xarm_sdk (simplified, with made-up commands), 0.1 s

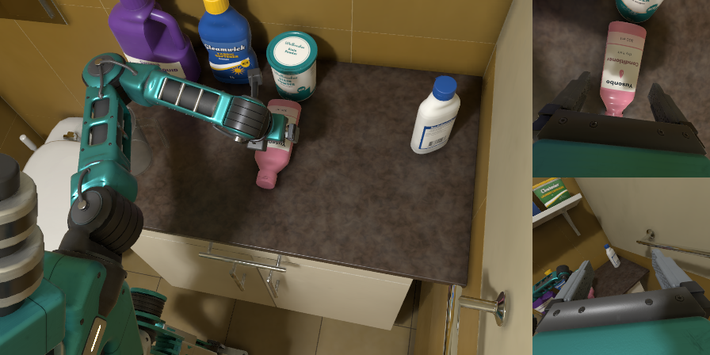R 393 -9 382, 52 85 -7, 82 -52 -24, 94. L 225 531 92, 0 41 -91, 100 0 0, 94. Camera 463 -1 1045, -21 40 -89, 97 22 -13
right.set_servo_cartesian([392.5, -8.7, 382.1, -106.1, -75.4, -15.9])
right.set_gripper_position(850)
left.set_servo_cartesian([225.1, 531.1, 91.7, -180.0, -23.9, 89.7])
left.set_gripper_position(850)

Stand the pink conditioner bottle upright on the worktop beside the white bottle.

right.set_servo_cartesian([392.5, -8.6, 382.0, -106.1, -75.4, -15.9])
left.set_servo_cartesian([224.8, 538.3, 75.7, -180.0, -23.9, 89.7])
